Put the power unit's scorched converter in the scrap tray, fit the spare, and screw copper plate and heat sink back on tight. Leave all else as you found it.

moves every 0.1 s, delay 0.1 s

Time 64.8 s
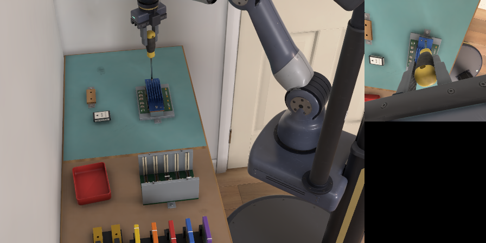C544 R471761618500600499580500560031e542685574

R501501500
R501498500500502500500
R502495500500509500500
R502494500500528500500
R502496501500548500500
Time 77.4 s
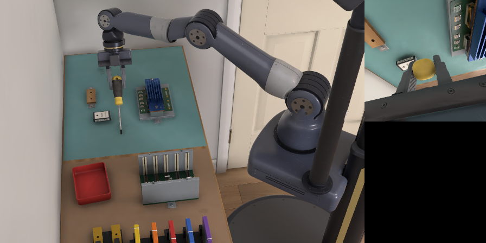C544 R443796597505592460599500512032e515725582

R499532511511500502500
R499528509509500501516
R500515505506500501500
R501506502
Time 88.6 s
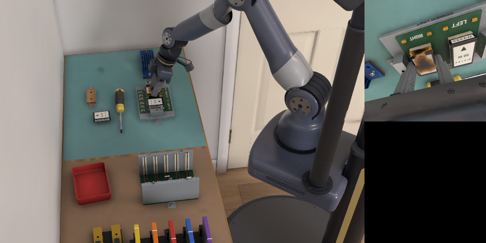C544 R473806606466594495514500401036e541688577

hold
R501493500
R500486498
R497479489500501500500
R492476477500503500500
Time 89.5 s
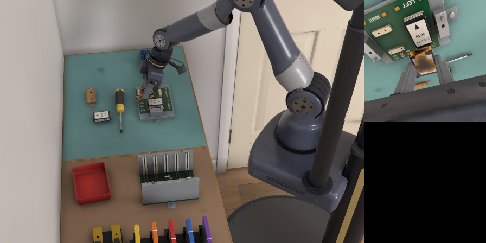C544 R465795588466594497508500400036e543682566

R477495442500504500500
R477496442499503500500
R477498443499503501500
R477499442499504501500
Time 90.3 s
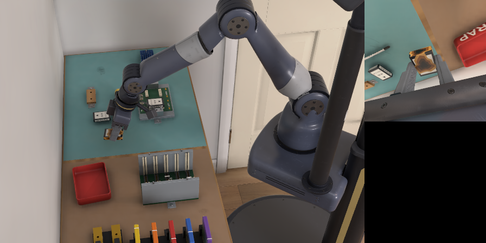C544 R442793537466594501498501400036e532687542

R477501442499504501500
R478501445500504500500
R480503449500504500500
R484506459499504501500
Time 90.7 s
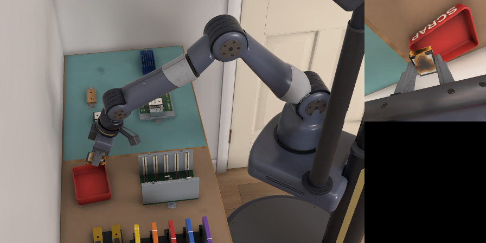C544 R432794512467594503492501400036e525695529

R491504476
hold
hold
hold
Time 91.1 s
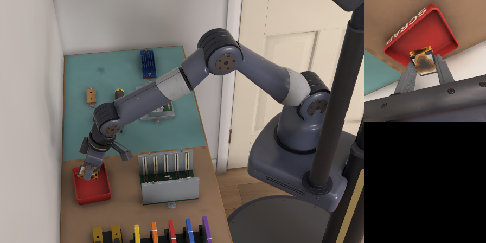C544 R428796504466594503489500401036e521702523

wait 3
R501498501
hold
hold
R501499501
hold
R501505501
R501515500
R501523500
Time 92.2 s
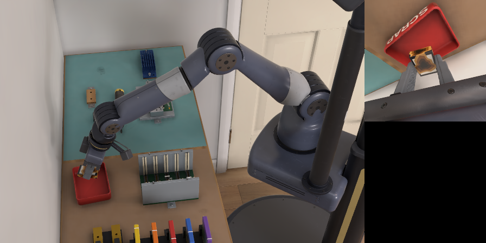C544 R428797504466594503489500401036e521702523

R501524500
R501519500
R501512501
R501506501
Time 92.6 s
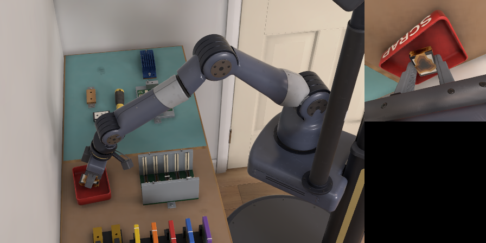C544 R428807504466594503489500401036e518706522

hold
R501499500
hold
hold
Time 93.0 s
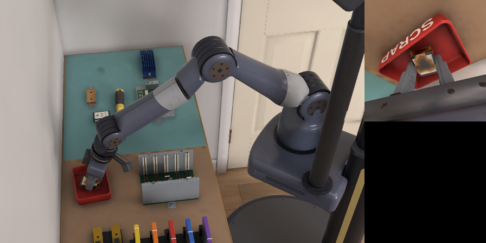C544 R428808504466594503489500401036e517707522

hold
R501499500500500500514
hold
hold
hold
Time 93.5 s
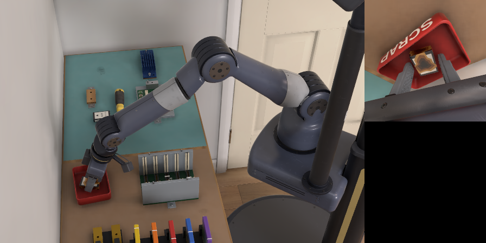C544 R428808504466594503489500401050e517707522

R501497501
R503486501498503500500
R505475502496507499500
R504475508490518498500
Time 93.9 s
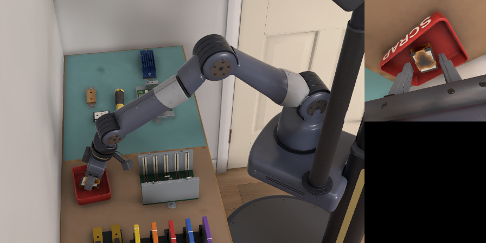C544 R428805504466594503486498401050e518706523

R502483516485529498503
R501489524484535498500
R500491530485537497500
R500493534487536497500
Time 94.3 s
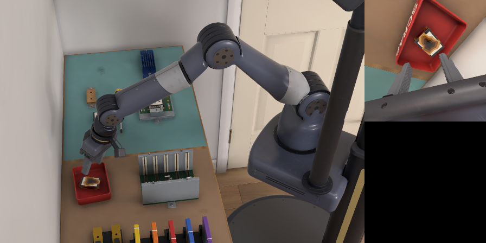C544 R429798512469595497445480419053e521700528

R500494536488536498500
R500494539489537499500
R499496540490536499500
R499497542490537499500
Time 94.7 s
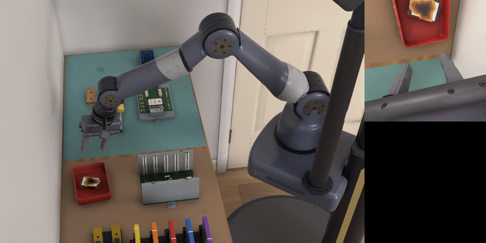C544 R429796528469595498411471464053e521698536

R499497543490538499500
R500497543490537499500
R500497543490537499500
R500498542491537498500
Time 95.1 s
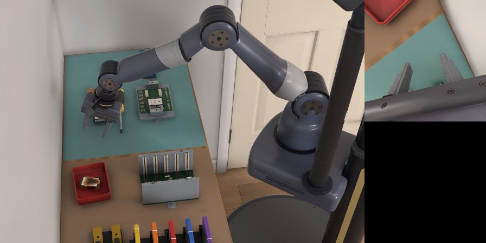C544 R429795547470595500407471521053e521698544

R500498542491537498500
R500499540491536497500
R501499539491537495500
R502500535492537493500
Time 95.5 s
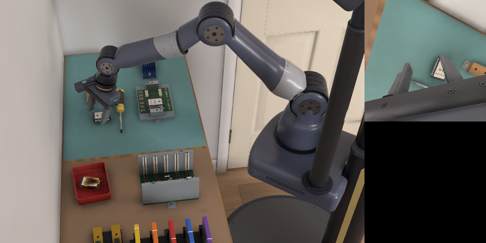C544 R428795565475597502432481571053e520700552

R503500532493536490500
R504501524494532486500
R505502515496526484500
R504501508498516489500
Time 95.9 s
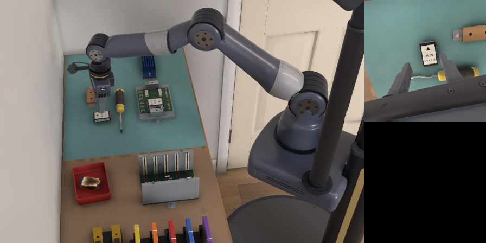C544 R430795577493600501474497597053e515709559

R502499502499505496500
hold
hold
hold
hold
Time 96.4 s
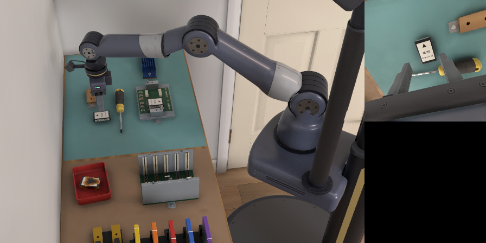C544 R430796578500600500483500599053e511715561

R500514501
R499527502
R500528502
R500519502
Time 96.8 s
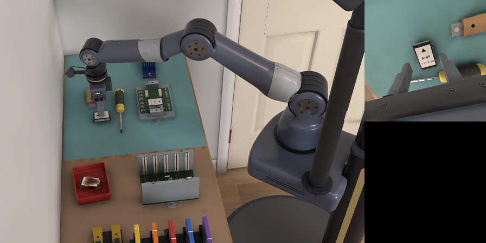C544 R430803578500600500483500599053e510718561

R501515501
R501514500
R501508500
R501502500
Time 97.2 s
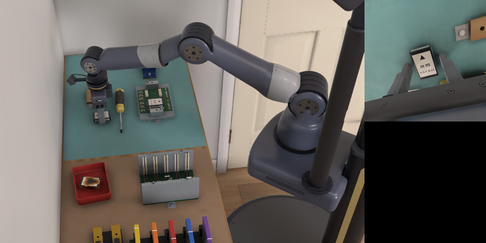C544 R430810578500600500483500599053e508722561

hold
hold
R501499501500500500460
R501499501500500500460
R501499500500500500460
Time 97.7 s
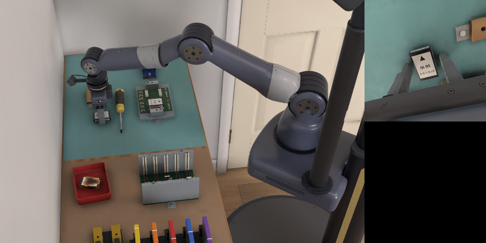C544 R430810578500600500483500599049e508722561

R501499500500500500460
R501499500500500500463
hold
R502495500
R503475501500497500500
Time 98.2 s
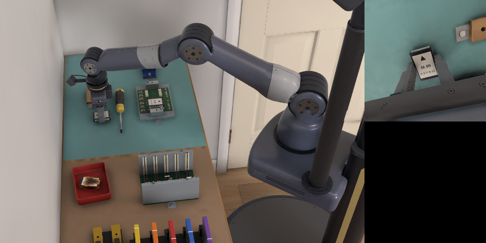C544 R429810578500600500483500599036e508723561

R505452502500493501500
R509440505500485501500
R514440508500477500500
R517449511500469499500
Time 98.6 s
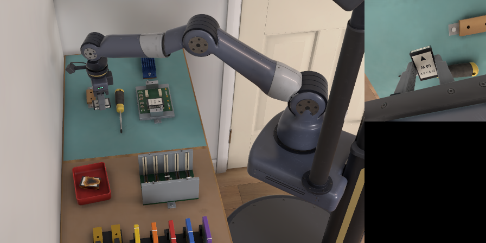C544 R431794579499600500471500596036e512713561

R519460512500464500500
R519473512500464500500
R519479512501463500500
R519485513501462500500
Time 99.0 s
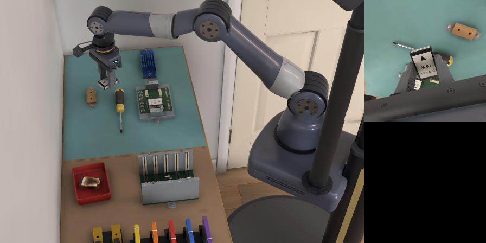C544 R438776584500600500429500570036e520702562

R519489512500463500500
R519492512500463500500
R519494512500463500500
R519496512501463500500
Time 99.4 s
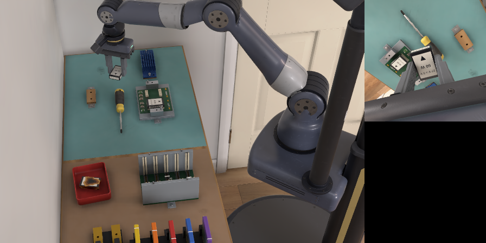C544 R446771589500600500402500522036e526695564

R519498513501463500500
R519500512500462500500
R519501512500462500500
R519503512500463500500
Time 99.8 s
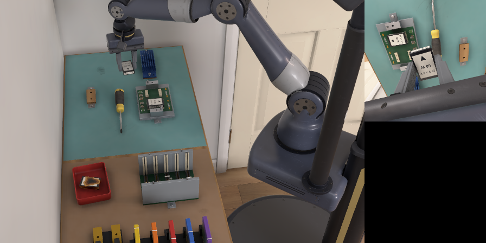C544 R454771594500600500406500466036e532691565

R519505512500463500500
R519507512501463500500
R519510512501463500500
R519515512500462500500
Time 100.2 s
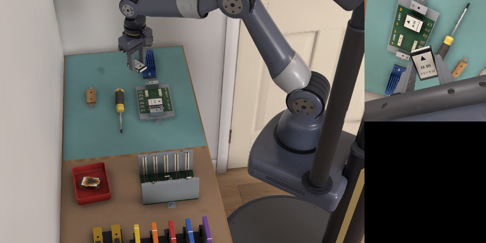C544 R462773599500600500438500421036e536687567

R518521512500463500500
R518533512501464500500
R516543511501467500500
R512551508500475500500
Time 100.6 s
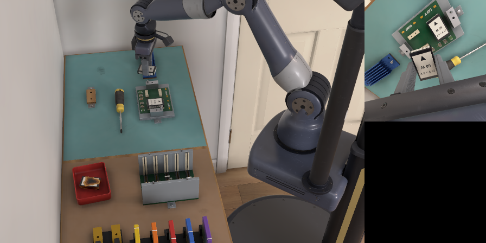C544 R470783604500600500488500401036e538687570

R507549505500485500500
R504530502
R502509500
hold
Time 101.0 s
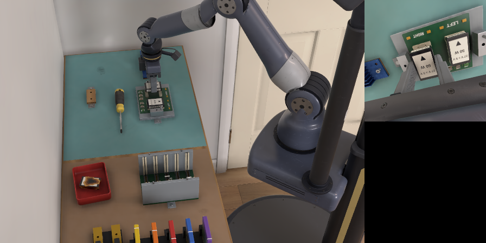C544 R473802607501600500514500401036e534692574

hold
hold
hold
R501499500500499501500
R501501500
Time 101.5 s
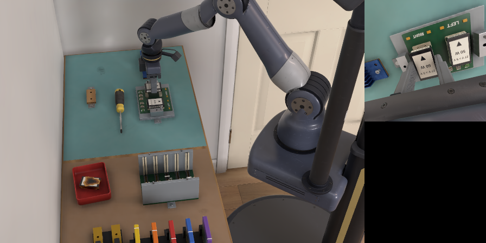C544 R473802607500600500514500401036e533692574

R502504499500500500500
R502506499
R501504499
R501502500
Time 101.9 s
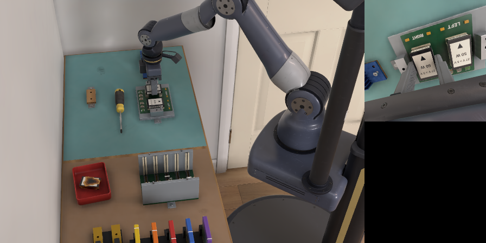C544 R473805606500600500515500401036e533693574

hold
hold
R500499500
R500500500
R501500499
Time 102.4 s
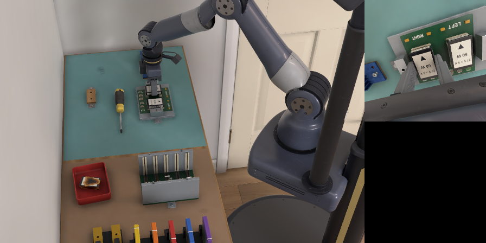C544 R473805606500600500515500401036e533693575

hold
R501500500
R501501500
hold
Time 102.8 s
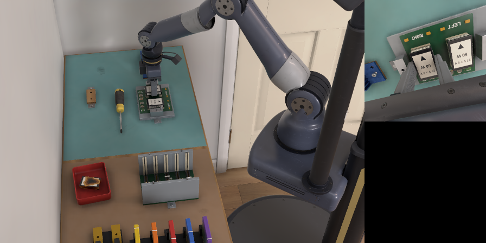C544 R473805606500600500515500401036e532694575

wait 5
R502499499
hold
hold
hold
R501502499
R501505499
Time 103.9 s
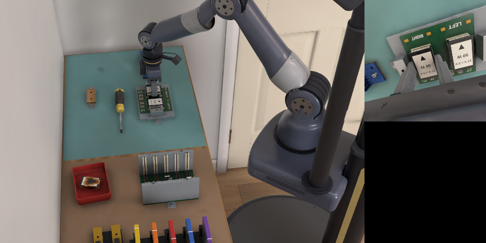C544 R473806606500600500514500401036e532694575

hold
R501502499
hold
hold
R501502499499500501510
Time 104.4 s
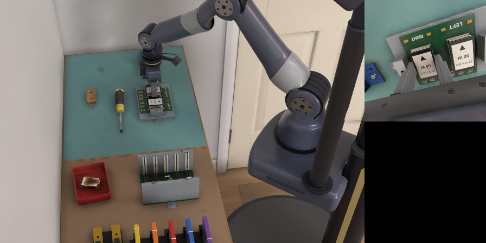C544 R473807606500600500514500401036e532694575

R501502499499500501505
hold
hold
R501492501502499502500
